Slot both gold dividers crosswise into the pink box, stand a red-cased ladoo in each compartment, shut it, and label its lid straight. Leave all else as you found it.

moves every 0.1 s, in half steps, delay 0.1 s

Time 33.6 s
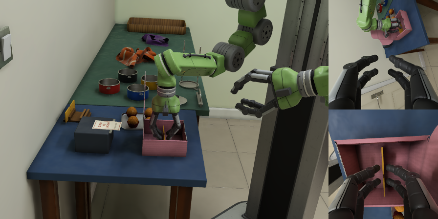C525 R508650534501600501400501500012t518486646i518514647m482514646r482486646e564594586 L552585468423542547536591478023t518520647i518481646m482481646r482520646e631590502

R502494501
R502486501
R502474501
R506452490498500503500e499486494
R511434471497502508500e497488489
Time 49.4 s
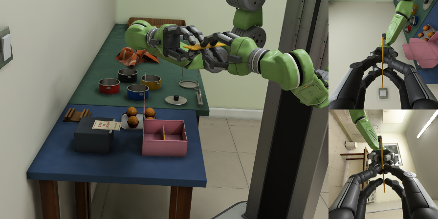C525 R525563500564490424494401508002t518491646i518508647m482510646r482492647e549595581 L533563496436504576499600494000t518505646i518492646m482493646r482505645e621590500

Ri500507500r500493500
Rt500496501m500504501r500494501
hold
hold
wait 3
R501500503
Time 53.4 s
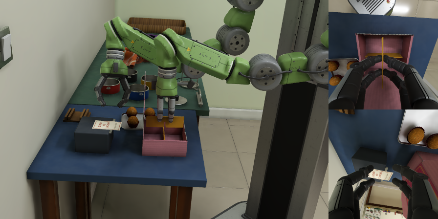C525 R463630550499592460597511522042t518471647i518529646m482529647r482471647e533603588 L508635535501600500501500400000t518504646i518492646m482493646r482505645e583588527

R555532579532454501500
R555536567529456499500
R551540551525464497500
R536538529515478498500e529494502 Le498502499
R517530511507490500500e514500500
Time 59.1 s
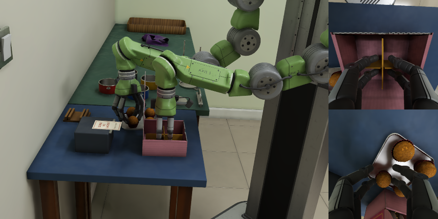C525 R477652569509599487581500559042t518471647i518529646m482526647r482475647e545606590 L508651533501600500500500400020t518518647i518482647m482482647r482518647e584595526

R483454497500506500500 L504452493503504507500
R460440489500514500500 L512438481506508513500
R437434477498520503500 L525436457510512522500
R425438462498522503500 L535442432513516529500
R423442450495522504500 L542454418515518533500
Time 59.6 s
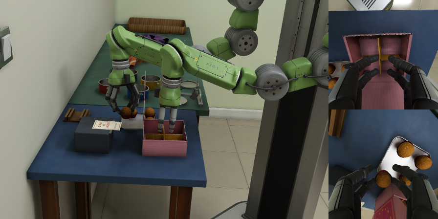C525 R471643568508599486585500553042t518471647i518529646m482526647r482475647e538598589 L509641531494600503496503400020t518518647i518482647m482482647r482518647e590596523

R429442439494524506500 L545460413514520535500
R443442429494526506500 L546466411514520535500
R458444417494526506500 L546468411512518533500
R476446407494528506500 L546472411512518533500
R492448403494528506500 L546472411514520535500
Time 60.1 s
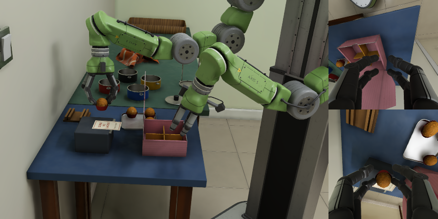C525 R451627550501598481595505531042t518471647i518529646m482526647r482475647e522586581 L519628507464591521475512404020t518518647i518482647m482482647r482518647e609605512

R512452401494528506500 L548474412514520535500
R529456400492528505500 L547474414513520536500
R544464403493526503500 L546474415512520538500
R554466406493524503500 L546474415512520538500
R566470414494524501500e534506465 L543474416512520538500
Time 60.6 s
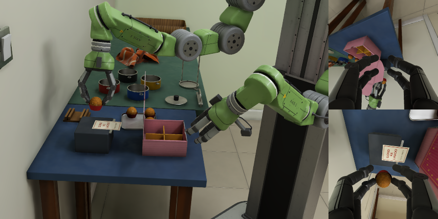C525 R454616524492597477599510506042t518471647i518529646m482526647r482475647e524581570 L530621485443572540454512412020t518518647i518482647m482482647r482518647e620608505

R572476418496524500500 L542474418511520540500
R580480425496524500500 L540476424509518534500
R586484431496522500500 L537478433508516529500
R593490438497522498500 L527482453504510519500
R598492445496522495500 L517488473503506511500
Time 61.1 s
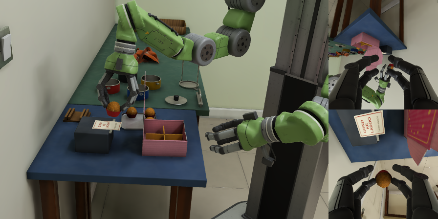C525 R472610502486596476598511484042t518471647i518529646m482526647r482475647e535583562 L540614464432546556437502422020t518518647i518482647m482482647r482518647e622607492

R602498458496524495500 L506494490
R604506473499526494500 L503498499
R606516493500526493500 L501498503500500500500
R601526516500526493500
R583540545501528491500
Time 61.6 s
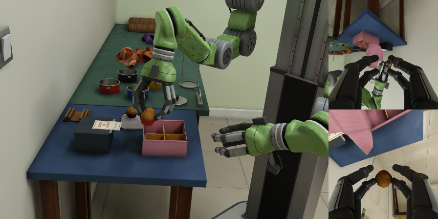C525 R496610492483596477593508464042t518471647i518529646m482526647r482475647e550585562 L542613460431542559435500424020t518518647i518482647m482482647r482518647e622605488

R560548570503526492500
R532552588503524492500
R507552599504522493500
R489554601504520493500
R478552599503518495500
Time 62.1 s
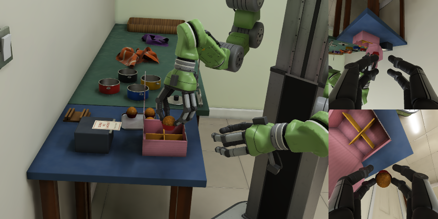C525 R513623509484597482581503442042t518471647i518529646m482526647r482475647e563592578 L542613460431542559435500424020t518518647i518482647m482482647r482518647e622605488

R474550587502516497500
R473548573501516498500
R482538548503512499500
R491528525502508501500
R497514508
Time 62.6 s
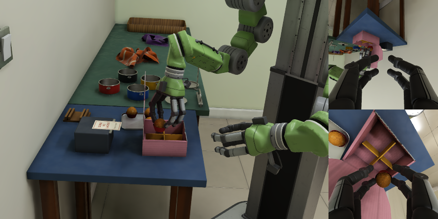C525 R507635530485598486572501431042t518471647i518529646m482526647r482475647e569598589 L542613460431542559435500424020t518518647i518482647m482482647r482518647e622605488

R500504504500502500500
hold
hold
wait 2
L501500503
R499500502 L500500504
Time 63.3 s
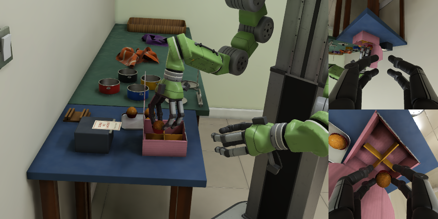C525 R506637531485598486571501430042t518471647i518529646m482526647r482475647e569599590 L542613460431542559435500424020t518518647i518482647m482482647r482518647e622605488

hold
hold
hold
R499506502498502503500
R496516500497502505500
R492532497495502504500
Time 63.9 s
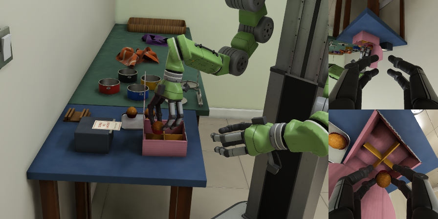C525 R506639531483598486570502429042t518471647i518529646m482526647r482475647e570600590 L542613460431542559435500424020t518518647i518482647m482482647r482518647e622606489

R487544494495502504500 L499498502
R489546495
R492540495
R496530495499500502500
R497522498
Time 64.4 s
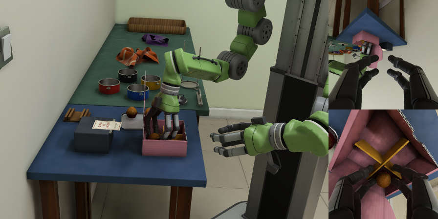C525 R503649529481597484570502428042t518471647i518529646m482526647r482475647e570604591 L542613460431542559435500424020t518518647i518482647m482482647r482518647e621606488

R498514499
R500510500
Rm500495499
hold
Rr500505499
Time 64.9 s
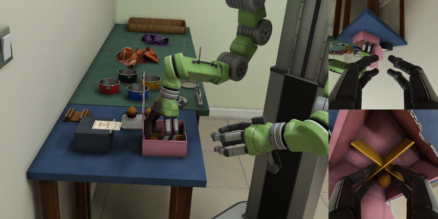C525 R502652528480597483570502428042t518471647i518529646m482526647r482475647e570605591 L542613460431542559435500424020t518518647i518482647m482482647r482518647e621605488

hold
Rm500496499r500503499
R502506501499500497500m500499500r500501500
Ri500501500m500501500r500499500e494510494
R504496505t500498500i500502500m500502500r500499500
R507482507t500499500
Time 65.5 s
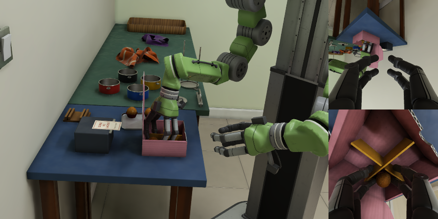C525 R502652528481597483570502428042t518471647i518529646m482526648r482474648e570605590 L542613460431542559435500424020t518518647i518482647m482482647r482518647e621605488

R511450512501504498500t500501500i500501500
R517420515502510501500t500501500i500499500m500503499r500496499
R521402520504522509500m500502499r500497499e508474505
R520394524506534518500e508472505 L503498502e501504498
R514394527507538523500e508472503 Le501504498
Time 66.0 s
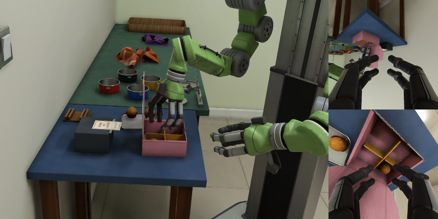C525 R506635532475596487561505421043t518471647i518530646m482529647r482471647e571602592 L542613460431542559435500424020t518518647i518482647m482482647r482518647e621605488

R508396529507540526500
R500400531507542530500
R494404536507542535500
R486408541506542536500e497486489
R479414541503544537500e491498480 Le498500499
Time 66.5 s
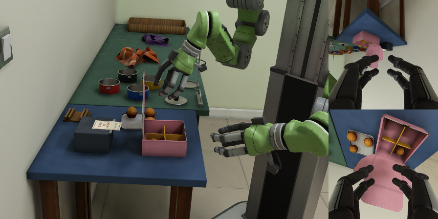C525 R505609540449586506525522406042t518471647i518529646m482529647r482471647e573594592 L542613460431542559435500424020t518518647i518482647m482482647r482518647e621606488

R471422543498546537500e490500478
R463428548496546537500e489504479 Le500498500
R454436554493546538500e488506481 Le500496500
R447444559487546539500e490504486
R437460562481548538500
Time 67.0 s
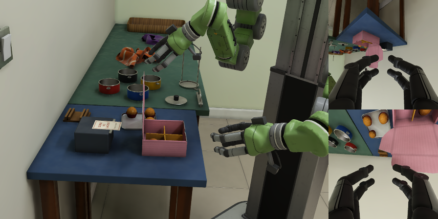C525 R495589553431566529478519404042t518471647i518529646m482530647r482471647e571594588 L542613460431542559435500424020t518518647i518482647m482482647r482518647e621606488

R430474567474550534500
R424496568466548524500
R423518567458546514500
R431538561455544505500
R444556552454540495500
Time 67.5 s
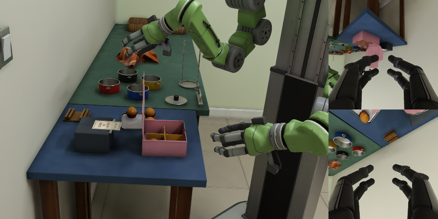C525 R476587571434562542437485424042t518471647i518529646m482530647r482471647e565595585 L542613460431542559435500424020t518518647i518482647m482482647r482518647e621606488

R461570544456536484500
R473578535457534478500
R486582527459532475500
R494586520463532472500e473488509
R505588515467532470500e472494506
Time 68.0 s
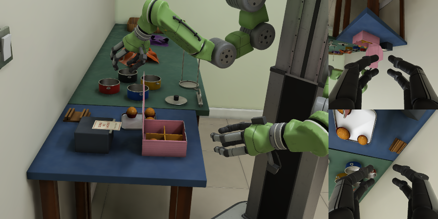C525 R469605579456583534415474454042t518471647i518529646m482530647r482471647e557591587 L542613460431542559435500424020t518518647i518482647m482482647r482518647e622606488

R514592511472532469500 Le501504498
R522598507476534471500
R527598503479534473500
R529592499484534476500
R524584499488534481500
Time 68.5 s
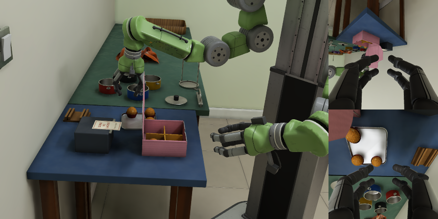C525 R474633581492598519401493491042t518471647i518529646m482530647r482471647e552591589 L542613460431542559435500424020t518518647i518482647m482482647r482518647e621606488

R517562499494524491500
R509538501497514498500
R504516500
R502504501500502500500
hold
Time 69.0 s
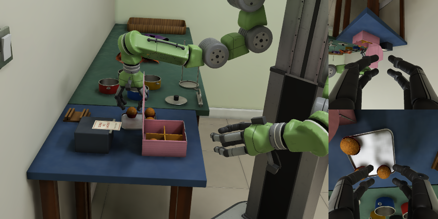C525 R477645581501599515400500507042t518471647i518529646m482530647r482471647e551593590 L542613460431542559435500424020t518518647i518482647m482482647r482518647e621606488

hold
R500506500
R498516499
R499526502
R501532503
R501528503
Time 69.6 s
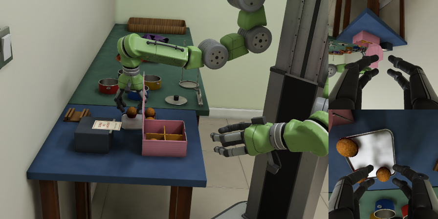C525 R477648580501599515400500507042t518471647i518529646m482530647r482471647e551594589 L542613460431542559435500424020t518518647i518482647m482482647r482518647e621606488

R502518501
R502508501
hold
hold
hold
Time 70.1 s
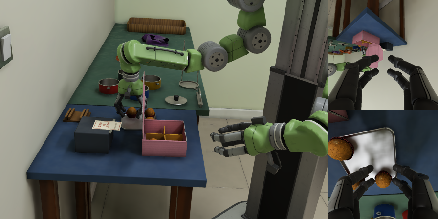C525 R477653581501599515400500507042t518471647i518529646m482530647r482471647e551596590 L542613460431542559435500424020t518518647i518482647m482482647r482518647e621606488

Rm500495500r500505500
hold
Rm500495500r500505500
Rm500495500r500505500
hold
Rm500495500r500505500
Rm500494499r500506499
Rm500493499r500507499
Rm500492498r500508498
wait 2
R502488501
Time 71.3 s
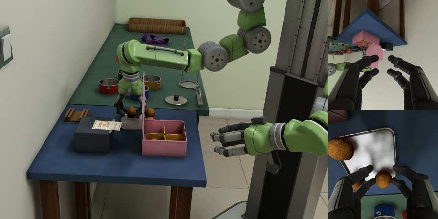C525 R477653581501599515400500507042t518471647i518529646m482525647r482474647e551596590 L542613460431542559435500424020t518518647i518482647m482482647r482518647e621606488

R501472503
R493448507504494505500
R484426514510490511500
R477408518514492518500
R472400522518498523500
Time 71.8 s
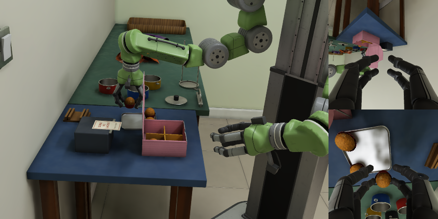C525 R474640582495598519400494502042t518471647i518529646m482525647r482474647e551593589 L542613460431542559435500424020t518518647i518482647m482482647r482518647e621606488

R475398522522502528500
R477398518525504532500
R483400515525506535500
R491402511525508535500
R501402503527508536500
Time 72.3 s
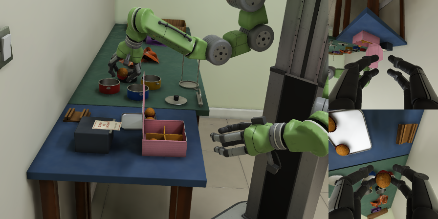C525 R467614588470587540406467501042t518471647i518529646m482525647r482474647e553589588 L542613460431542559435500424020t518518647i518482647m482482647r482518647e621606488

R512404496526508538500
R531410481524502536500
R548420469522496533500
R567440452514486523500
R581462442506476513500
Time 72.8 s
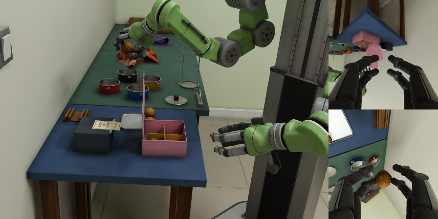C525 R473590583446563556421440492042t518471647i518529646m482525647r482474647e560590586 L542613460431542559435500424020t518518647i518482647m482482647r482518647e621606488

R584488437500468500500
R582510436496464491500
R576528434493460484500
R572540434492460479500
R565550437494460472500
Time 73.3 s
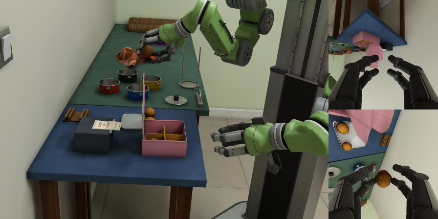C525 R494590566434566535425441469042t518471647i518529646m482525647r482474647e574591593 L542613460431542559435500424020t518518647i518482647m482482647r482518647e621606488

R560556438494460468500
R551564440496462465500
R543572442498464461500
R534580446500466458500
R525586449503468457500
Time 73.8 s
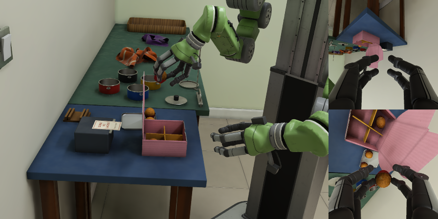C525 R507607549448584513425462445042t518471647i518529646m482525647r482474647e577590598 L542613460431542559435500424020t518518647i518482647m482482647r482518647e621606488

R510590454506472457500
R497594460508476458500
R486590470509482463500
R478582482509486470500
R482560491507492481500
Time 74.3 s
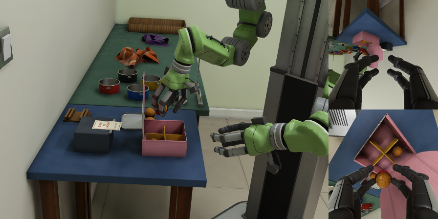C525 R508630538478597512430492429042t518471647i518529646m482525647r482474647e570590589 L542613460431542559435500424020t518518647i518482647m482482647r482518647e621606488

R489538498
R497518501
hold
hold
hold
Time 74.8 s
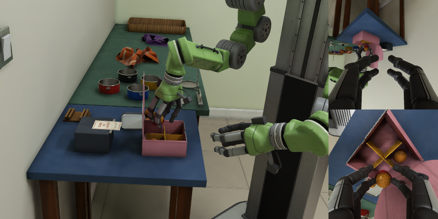C525 R506638537483598513432498427042t518471647i518529646m482525647r482474647e567592586 L542613460431542559435500424020t518518647i518482647m482482647r482518647e621606488

R498508503
R495518504501500498500
R494532506503500499500
R492544505
R493546507502500501500
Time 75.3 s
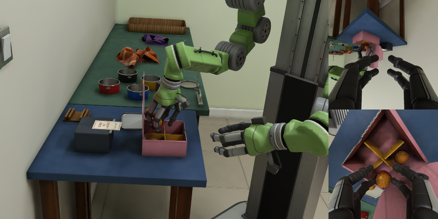C525 R505643538484598514432499427042t518471647i518529646m482525647r482474647e566593585 L542613460431542559435500424020t518518647i518482647m482482647r482518647e621606488

R493538507
R496530507
R497522505
R498514503m500494499r500504499
R500514504i500504501m500492498r500503499
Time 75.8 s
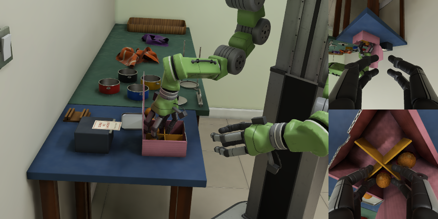C525 R503651539483597515432499427039t518471647i518526645m482526647r482475647e566597586 L542613460431542559435500424020t518518647i518482647m482482647r482518647e621606488

R500512504
Ri499505501r501503499
R500510504i499506501r501503500
Ri499507501r501503500
hold
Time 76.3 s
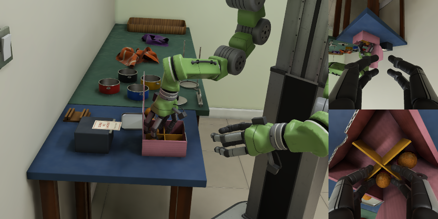C525 R502651539483598514432498427038t518471647i518525645m482525647r482474648e566598586 L542613460431542559435500424020t518518647i518482647m482482647r482518647e621606488

hold
Ri500505501m500497500r500503500 L493496493496500500500
R502504504i500502500m500499500r500501500 L483492482492500497500
R503496502i500501500m500501500r500499500 L466488464483500494500
R504482500t500498500i500501500r500498500 L449484449473500490500
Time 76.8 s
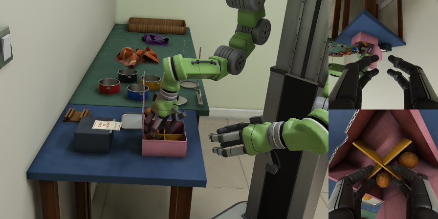C525 R503651539483597514432499427039t518471647i518526645m482526648r482474648e566598586 L539612457432545557435498424020t518518647i518482647m482482647r482518647e620605486

R511452497502498501500t500499500i500502500m500500499 L438478437464500489500
R517428499501498503500t500501500i500501500m500501499r500498499 L432476432460498489500
R527424517501502503500t500501500i500501501m500504500r500497499 L429476429458498488500
R530434535500508500500m500503500r500498499 L429476429458500488500
R523456538499504497500i500501501r500499499 L432478436461500487500
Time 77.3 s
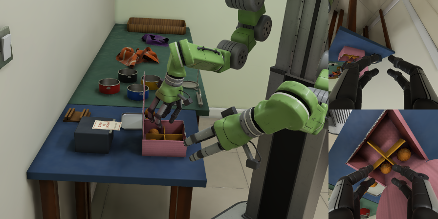C525 R507637540481597515431498427041t518471647i518528646m482528647r482471648e568593587 L522608439438567540433481428020t518518647i518482647m482482647r482518647e606593474

R511476531500498496500 L438482445466500486500
R506490518 L453486459476500490500
L471490475484500495500
L487496490492498497500
hold
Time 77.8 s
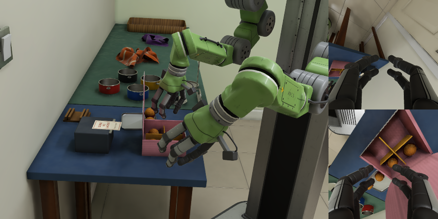C525 R509633545483597515431499427042t518471647i518529646m482529647r482471647e571589591 L510605428444579526430472435020t518518647i518482647m482482647r482518647e593580467

hold
hold
B500501499
B498503493
B493508481
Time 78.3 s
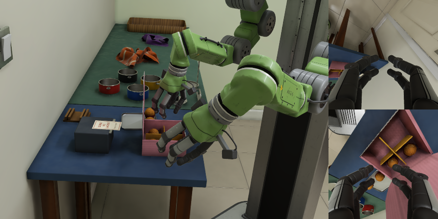C525 R509633545483597515431499427042t518471647i518529646m482529647r482471647e571589591 L509605428445580524430471434020t518518647i518482647m482482647r482518647e593579467

B488515466
B484522452
B481527441
B478530433
B476533427
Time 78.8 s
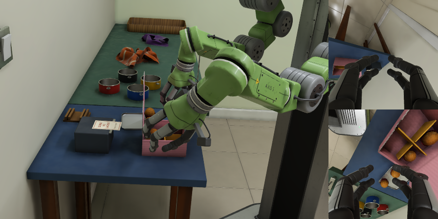C525 R519633561486598517421499439042t518471647i518529646m482529647r482471647e585589595 L500605445449580532421471446020t518518647i518482647m482482647r482518647e589580470

R500500500 B476534424
B476534424
B477533427
B478530434
B481526442
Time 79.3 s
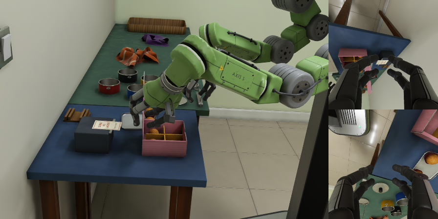C525 R540633582491597520407499463042t518471647i518529646m482529647r482471647e613589598 L491605475460580545409471470020t518518647i518482647m482482647r482518647e584579476

B485521453
B489515465
B493508480
hold
hold
